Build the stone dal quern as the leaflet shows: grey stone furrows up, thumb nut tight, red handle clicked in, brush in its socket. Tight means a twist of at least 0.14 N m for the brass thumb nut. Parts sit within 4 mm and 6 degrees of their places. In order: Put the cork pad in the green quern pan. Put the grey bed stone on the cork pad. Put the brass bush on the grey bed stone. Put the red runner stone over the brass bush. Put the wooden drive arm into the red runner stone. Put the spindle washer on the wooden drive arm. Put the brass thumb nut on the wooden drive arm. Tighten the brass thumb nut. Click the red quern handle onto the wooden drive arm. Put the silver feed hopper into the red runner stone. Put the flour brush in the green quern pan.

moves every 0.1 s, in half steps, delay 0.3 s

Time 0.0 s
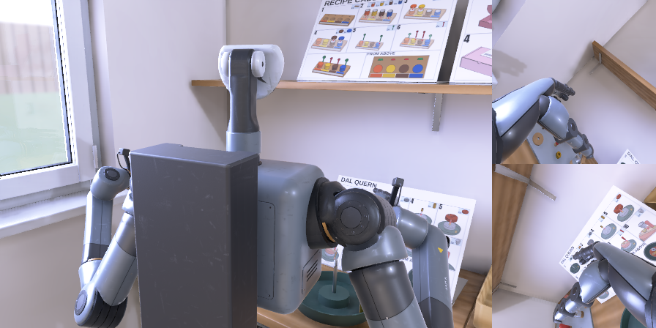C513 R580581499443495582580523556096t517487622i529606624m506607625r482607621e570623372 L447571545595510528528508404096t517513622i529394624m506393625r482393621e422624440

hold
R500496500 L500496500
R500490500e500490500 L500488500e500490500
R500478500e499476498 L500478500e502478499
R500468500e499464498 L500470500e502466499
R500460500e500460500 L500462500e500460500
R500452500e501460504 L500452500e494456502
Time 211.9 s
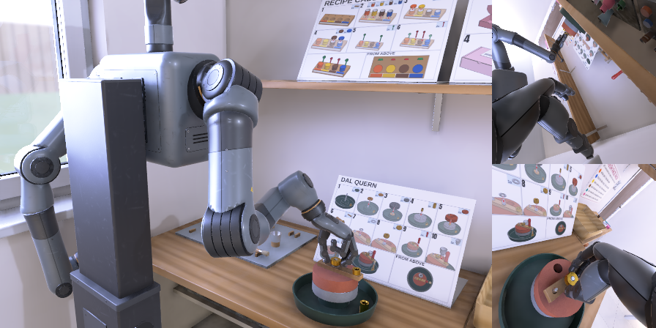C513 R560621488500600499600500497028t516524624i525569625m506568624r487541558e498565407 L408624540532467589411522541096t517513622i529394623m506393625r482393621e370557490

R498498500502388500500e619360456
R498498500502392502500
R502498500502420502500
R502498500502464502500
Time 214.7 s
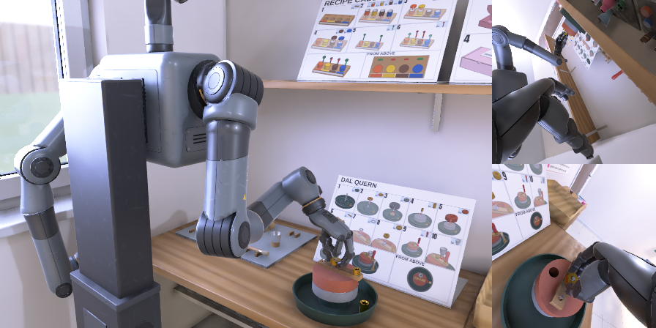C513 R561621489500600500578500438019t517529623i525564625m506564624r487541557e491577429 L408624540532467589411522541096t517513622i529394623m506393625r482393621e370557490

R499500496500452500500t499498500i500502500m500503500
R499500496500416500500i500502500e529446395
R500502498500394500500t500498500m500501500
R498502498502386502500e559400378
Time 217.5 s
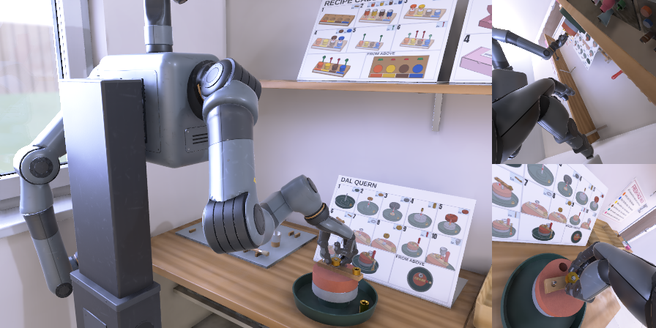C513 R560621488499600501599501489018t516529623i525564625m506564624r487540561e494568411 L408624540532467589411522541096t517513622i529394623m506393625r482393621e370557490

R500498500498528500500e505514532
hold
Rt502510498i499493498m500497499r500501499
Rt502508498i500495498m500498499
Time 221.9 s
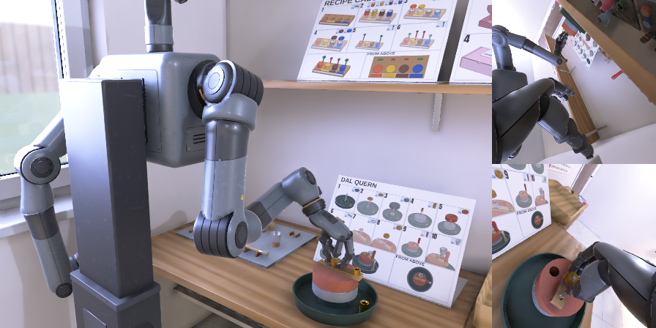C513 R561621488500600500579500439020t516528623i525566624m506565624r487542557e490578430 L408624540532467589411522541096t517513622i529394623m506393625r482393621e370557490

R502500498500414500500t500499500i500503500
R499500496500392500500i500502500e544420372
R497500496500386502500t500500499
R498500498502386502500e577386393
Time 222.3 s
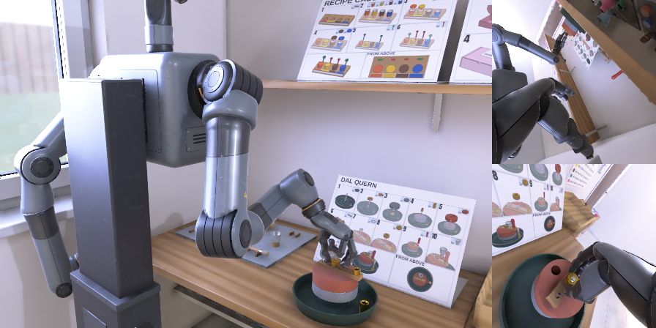C513 R561621488500600499596499473026t516525624i525568624m506568624r487541558e493571416 L408624540532467589411522541096t517513622i529394623m506393625r482393621e370557490

R498498500502386502500r500500502
R496498503502388502500t500499500m500501500r500499505e621360446
R496498503502390502500r500499505
R498498500502416502500e604392505
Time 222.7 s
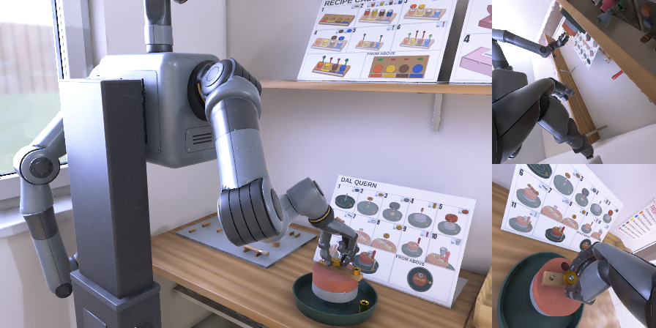C513 R560621487500600498584501555027t516525623i526569624m506568624r487541558e510548394 L408624540532467589411522541096t517513622i529394623m506393625r482393621e370557490

R502498500502460502500
R500498500r500500501
R498498500500498500500r500500502
Rt501499501m500501501r500500503
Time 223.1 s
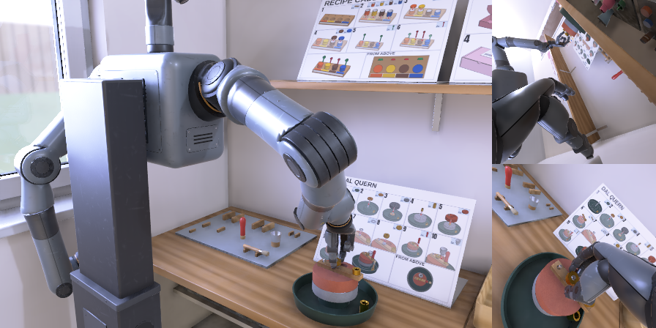C513 R560621487500600499540500592028t516525623i526569624m506569624r487540563e530527392 L409624540532467589411522541096t517513622i529394623m506393625r482393621e370557490

R500500500
hold
Rt500503500i500498500m500497500
Rt500506500i500496500m500495500
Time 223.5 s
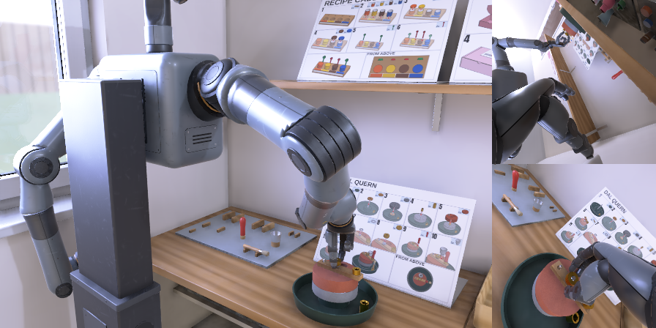C513 R560621487500600499539500592029t517524624i526569624m506570625r487540566e531526392 L408624540532467589411522541096t517513622i529394623m506393625r482393621e370557490

R498502500502504502500i500496500m500495500
R498502500502516502500t500505500i500501500m500497500
R500502500500534500500t500502499i500499500m500498499
R500502500498566500500t501508498i500496499m500495498r500501499e415586496
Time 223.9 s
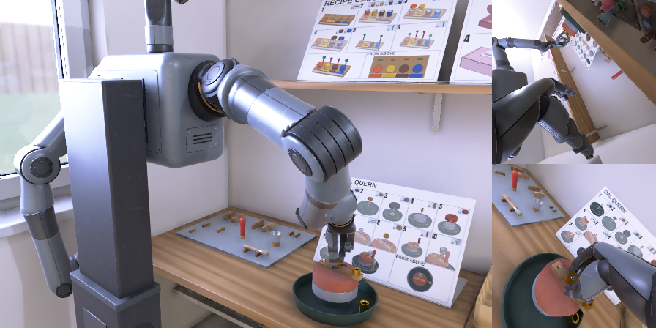C513 R560621487500600500540500592022t517528624i525567625m506566625r487540566e530527392 L408624540532467589411522541096t517513622i529394623m506393625r482393621e370557490

R500500500500596500500t501513496i499492498m500493497r500500497e385618517
R500498502500610498500t502515496i499492498m500493497
R500498502498612498500i499492498m500493498r500500497e390628577
R502500502498614500500r500500497
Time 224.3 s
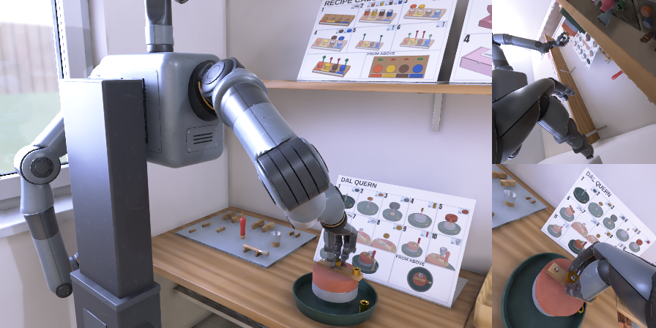C513 R560622488499600501577501564019t517530623i525567625m506565624r487540565e513544392 L408624540532467589411522541096t517513622i529394623m506393625r482393621e370557490

R504500501498614500500r500500497e439598618
R504498501498614500500r500500497
R502498502498606498500e480564624
R502498502498566498500t502515495m500495498r500501497
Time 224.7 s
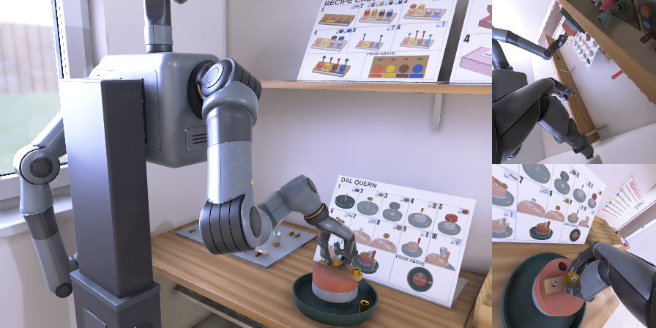C513 R560622488499600501599501484018t517530623i525566624m506564624r487540561e493569412 L408624540532467589411522541096t517513622i529394623m506393625r482393621e370557490

hold
hold
Rr500501499
Rt502511497i500495499m500496498
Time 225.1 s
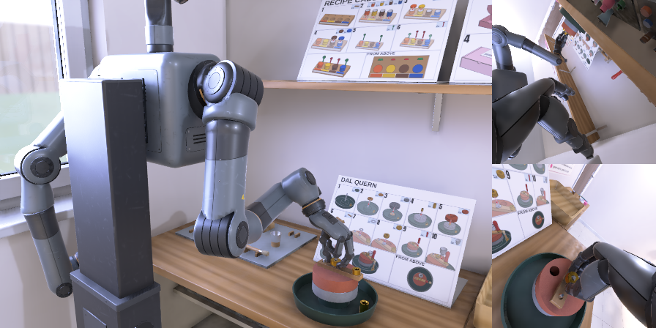C513 R560621489499600500579501439018t516530623i525566624m506564624r487541558e490578429 L408624540532467589411522541096t517513622i529394623m506393625r482393621e370557490

Rt500504499i500498499m500499499
R504498497500496500500t500499500i500501500m500501500r500499501
R502498498500484500500t500499500m500501500
R502498498500468500500t500499500i500502500m500502500e514482456
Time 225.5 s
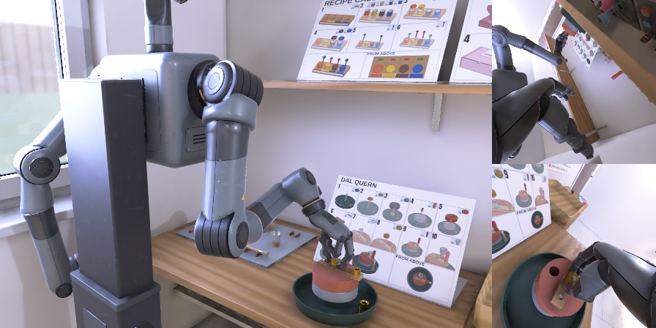C513 R560621488500600500579500439019t516529623i525566624m506564624r487542557e490578429 L408624540532467589411522541096t517513622i529394623m506393625r482393621e370557490

R502500498500434500500t500499500i500503500m500503500
R500500498500404500500t500499499m500503500e535434384
R497500496500390500500t500499499i500501500
R497500496500386500500e566394385
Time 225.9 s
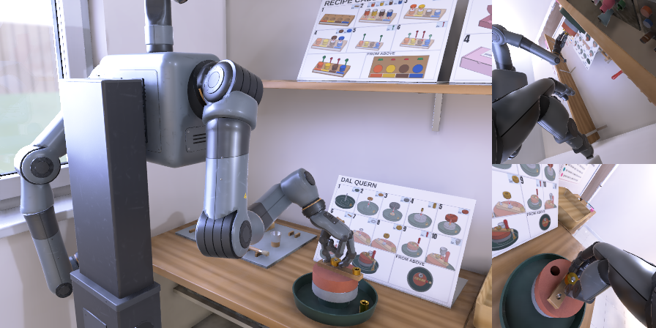C513 R561621488500600500593500463025t516525624i525568624m506566624r487541558e493573419 L408624540532467589411522541096t517513622i529394623m506393625r482393621e370557490

R498500498502386500500
R498500500502388502500m500501500r500500503e607368430
R498498502500390502500r500499506
R498498500500396502500t501500501
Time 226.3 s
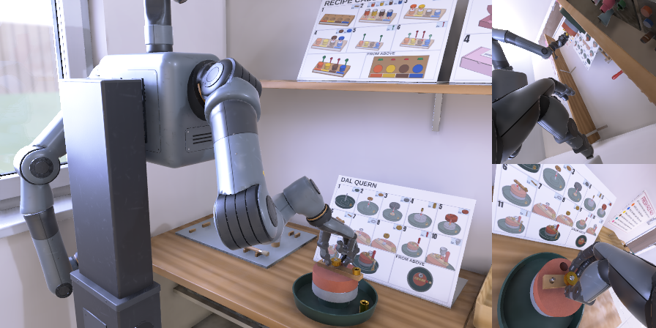C513 R560621487501600499590500544028t516525623i526569624m506568624r487541558e507552396 L408624540532467589411522541096t517513622i529394623m506393625r482393621e370557490

R500498500502434502500i500501500r500500504
R502498500502476502500r500500503
hold
hold
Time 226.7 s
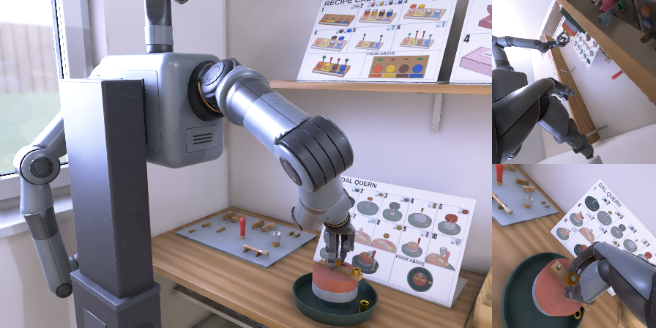C513 R560621487501600499541500591028t517524623i526569624m506569624r487540564e531526392 L408624540532467589411522541096t517513622i529394623m506393625r482393621e370557490

Rr500500501
Rt500499500
R502502500t500505500i500496500m500496500
R500502500
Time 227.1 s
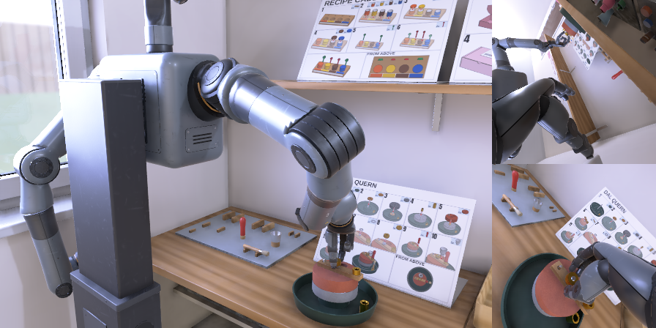C513 R560621487500600500539500592028t517524624i526570624m506569624r487540566e532525393 L408624540532467589411522541096t517513622i529394623m506393625r482393621e370557490

R498502500500508500500t500505500i500496500m500496500
R498500500500522500500t500502500i500501500m500500501
R498500500500544500500t501505498i500498499m500498499e437560487
R500502500500576500500t501511497i500495499m500495498r500500497
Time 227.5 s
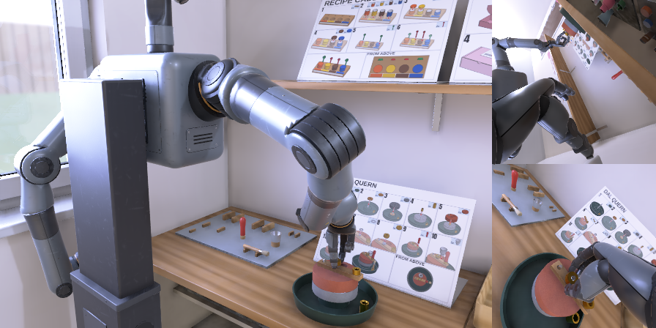C513 R560622487500600500541500591022t517528624i525567625m506566625r487540566e531526392 L408624540532467589411522541096t517513622i529394623m506393625r482393621e370557490

R500500500500598500500t502515495i499492498m500492496e374630523
R500500502500608500500m500494497r500500497
R503500504500612500500t501513496i499492498m500493498r500500497e401624583
R504500501498614498500m500494498r500500497
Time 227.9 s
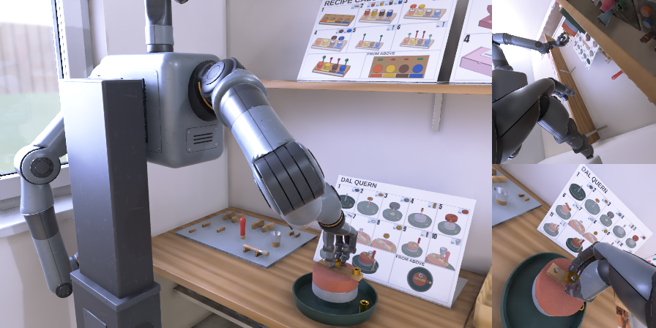C513 R560622487499600500581501559019t517531623i525567624m506565624r487540564e511546393 L408624540532467589411522541096t517513622i529394623m506393625r482393621e370557490

R504500501498614498500r500500497e444596624
R504500501498614500500t503514496r500500497
R503500504498596500500
R503498504498552500500t507515496m500498499r500501498
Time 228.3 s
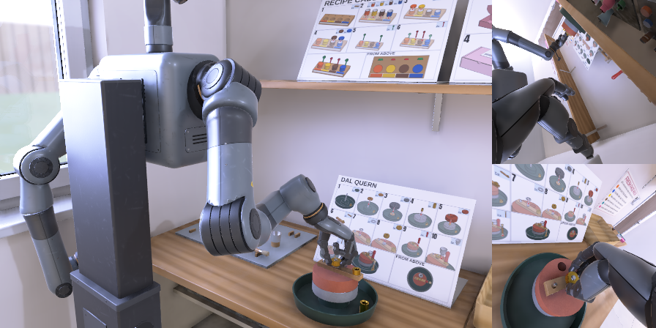C513 R560622488500600501598501478018t514530623i525566624m506563623r487540561e493570414 L408624540532467589411522541096t517513622i529394623m506393625r482393621e370557490

hold
hold
R505498503500498498500t508512497i499494498r500501499
R505498505500496498500t503505499i500498499m500499500
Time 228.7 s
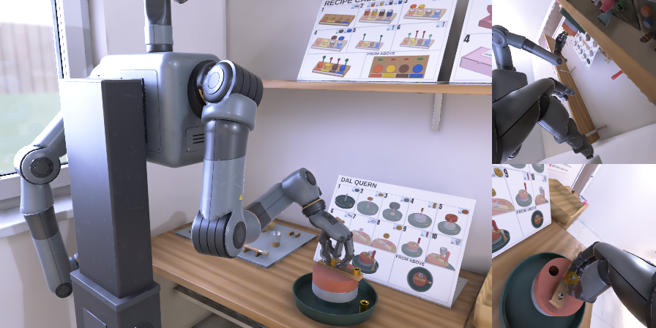C513 R560622488499600500579501439018t512530623i525566624m506563623r487541558e489578430 L408624540532467589411522541096t517513622i529394623m506393625r482393621e370557490

R505498505500484498500t500499500i500501500m500501500r500499500e513494480
R505498505500466498500t500499500m500501500r500499501
R505498503500434500500t500498500i500502500m500502500
R504500499500404500500t501498500i500503500m500502500e534436386
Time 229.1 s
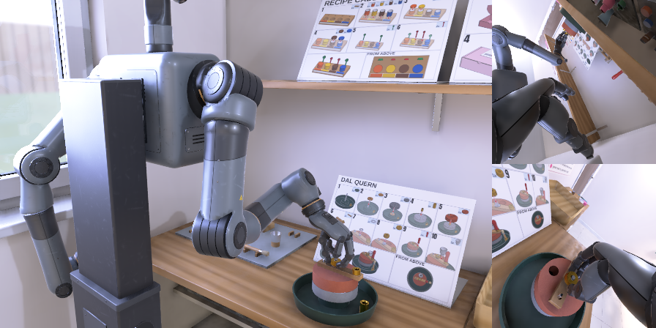C513 R560622488500600500582500443019t512529623i525566624m506563623r487541557e490577428 L408624540532467589411522541096t517513622i529394623m506393625r482393621e370557490

R500500498502390500500i500501500m500502500
R497498496502388500500e568396383
R500498498500386500500
R500500500500386502500t502499500m500501500r500500503e609370429
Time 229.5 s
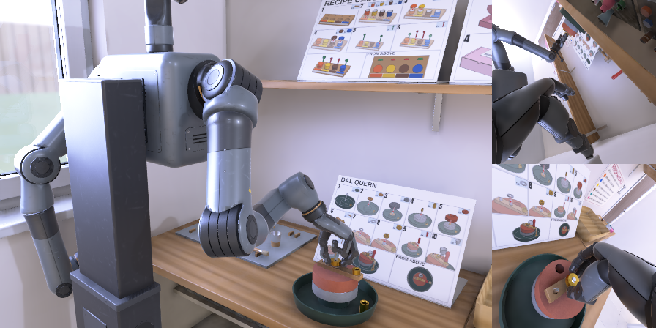C513 R561622488500600499600500503026t512525623i526569624m506566623r487541558e497565407 L408624540532467589411522541096t517513622i529394623m506393625r482393621e370557490

R498498500502390502500t503499501i500501501m500502501r500499506e630356461
R500498500502398502500t503499501
R500498500500432500500t502499500i500501500r500500505e590408509
Rt502499500m500501500
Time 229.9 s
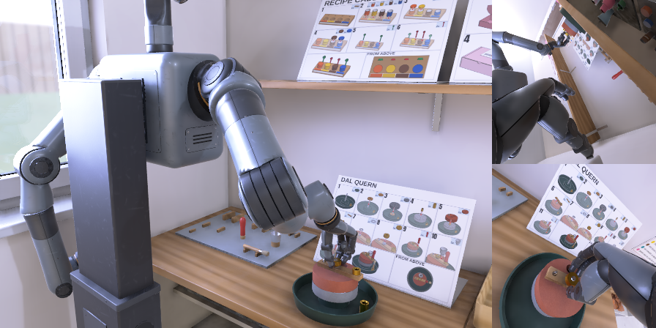C513 R560622488501600499564500577027t514525623i525568624m506568624r487540561e520538391 L408624540532467589411522541096t517513622i529394623m506393625r482393621e370557490

R500498498
Rt501500500r500500501
hold
R502502500500500502500
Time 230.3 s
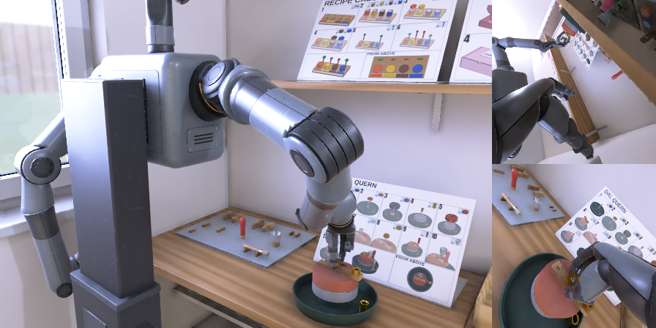C513 R560621488501600500539500592029t516524623i526569624m506569624r487540566e531526392 L408624540532467589411522541096t517513622i529394623m506393625r482393621e370557489

Rt500505500i500496500m500495500
hold
R498500498502500502500i500496500m500495500
Rt500499500i500501500m500495500
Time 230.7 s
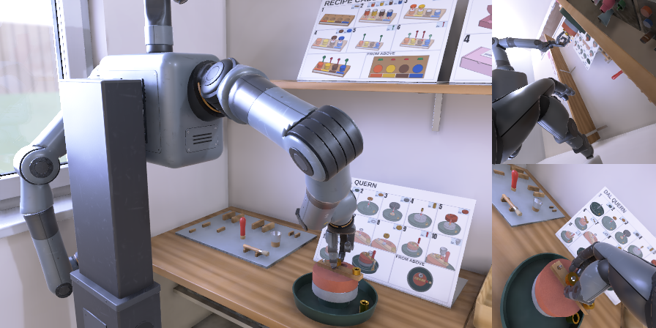C513 R560622488500600500539500592027t517525623i525569624m506568624r487540566e531526392 L408624540532467589411522541096t517513622i529394623m506393625r482393621e370557490

Rt501505499i500498499m500498499
Rt502518494i499491497m500491496r500500498
Rt503530488i499484495m500486493r500500497
Rt503526490i499486496m500487494
R498498500500504500500t502521493i499488497m500489496r500500497
